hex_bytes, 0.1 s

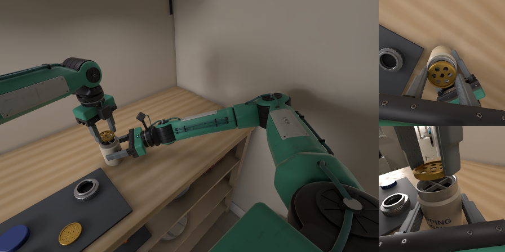R -282 452 451, -95 18 -25, -26 0 97, 65. L -279 377 451, 1 100 0, 43 -1 90, 51. Base. Camera 505, 0 61 79, 100 0 0

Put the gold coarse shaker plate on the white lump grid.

8008008008008008007FE805800834800800800A05800800800
